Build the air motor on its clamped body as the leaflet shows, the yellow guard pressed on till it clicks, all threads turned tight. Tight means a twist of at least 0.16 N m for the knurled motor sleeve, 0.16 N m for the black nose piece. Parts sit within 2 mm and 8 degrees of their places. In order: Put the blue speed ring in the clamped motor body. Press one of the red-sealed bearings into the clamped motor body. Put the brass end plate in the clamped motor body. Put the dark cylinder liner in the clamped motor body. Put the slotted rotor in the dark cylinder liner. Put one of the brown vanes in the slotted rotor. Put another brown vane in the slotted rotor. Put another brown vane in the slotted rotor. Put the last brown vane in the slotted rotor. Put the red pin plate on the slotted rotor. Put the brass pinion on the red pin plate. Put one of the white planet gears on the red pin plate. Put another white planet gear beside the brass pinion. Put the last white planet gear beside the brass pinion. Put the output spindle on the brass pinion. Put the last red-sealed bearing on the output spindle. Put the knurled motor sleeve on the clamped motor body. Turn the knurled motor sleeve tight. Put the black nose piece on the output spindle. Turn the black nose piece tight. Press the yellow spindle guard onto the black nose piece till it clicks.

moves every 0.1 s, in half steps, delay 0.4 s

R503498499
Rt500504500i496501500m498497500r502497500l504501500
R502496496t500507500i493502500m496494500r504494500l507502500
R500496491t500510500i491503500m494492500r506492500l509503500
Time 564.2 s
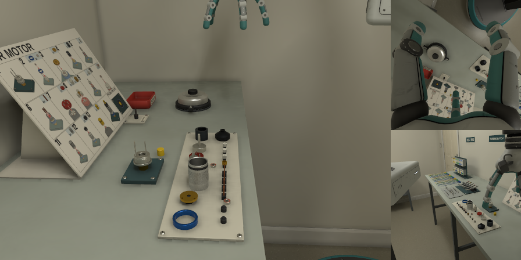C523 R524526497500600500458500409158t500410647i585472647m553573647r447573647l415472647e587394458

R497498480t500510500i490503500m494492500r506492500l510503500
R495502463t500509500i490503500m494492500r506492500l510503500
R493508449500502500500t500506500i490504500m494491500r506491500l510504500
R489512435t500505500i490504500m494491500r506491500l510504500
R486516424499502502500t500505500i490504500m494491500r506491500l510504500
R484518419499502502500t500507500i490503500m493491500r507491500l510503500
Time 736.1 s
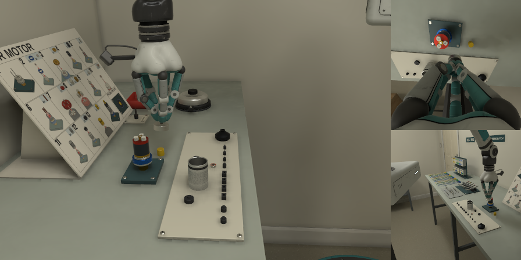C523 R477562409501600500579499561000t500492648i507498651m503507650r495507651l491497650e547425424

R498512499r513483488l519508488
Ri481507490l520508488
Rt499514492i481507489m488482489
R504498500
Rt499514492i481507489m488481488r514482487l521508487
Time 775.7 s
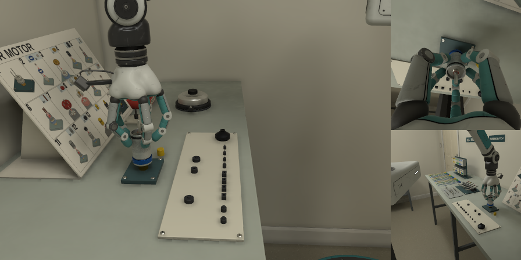C523 R469573402500600500562500578043t500471646i529491646m517524646r483524646l472491647e540438419

R502498501500394500500
R502496501500394500500
R504498502500394500500
R504498500500392500500
R504498502500392500500
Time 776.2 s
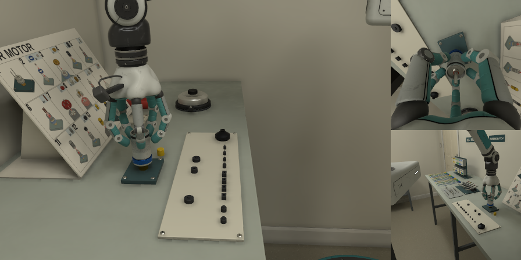C523 R469572402500600500469500595045t500469646i529491647m518525646r482524646l472491647e540438419

R502496501500394500500
R502496501498394499500
R502498501498392499500
R504498502500392500500
R504498502500394500500
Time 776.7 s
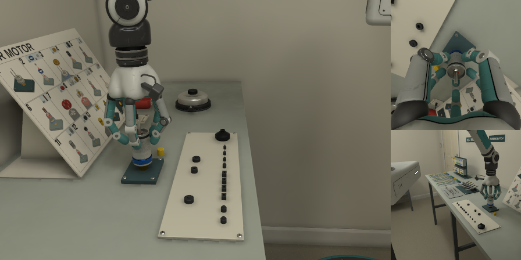C523 R469572402500600501404500527045t500469646i529491647m518525646r482524646l472491647e540438419

R503496499500394500500
R502498501499394502500
R502498501499392502500
R504498502500392500500
R504496500500394500500
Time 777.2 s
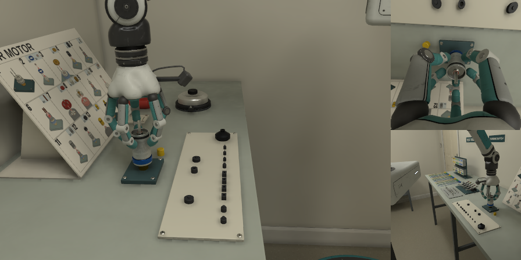C523 R469572402500600500424500434045t500469646i529491647m518525646r482524646l472491647e540438419

R503498499500394500500
R502498501500394500500
R502498501500392500500
R504498502499392502500
R504498502499396502500
